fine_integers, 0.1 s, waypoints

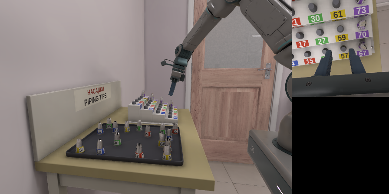R 482 -393 115, 26 2 -96, 7 -100 0, 33. Camera 336 484 233, 31 -94 -16, -95 -32 -1
48156,-39270,11465,-31002,-1101,-4166,3291

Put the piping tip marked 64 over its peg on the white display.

47531,-34207,11465,-31024,-138,-4129,3291
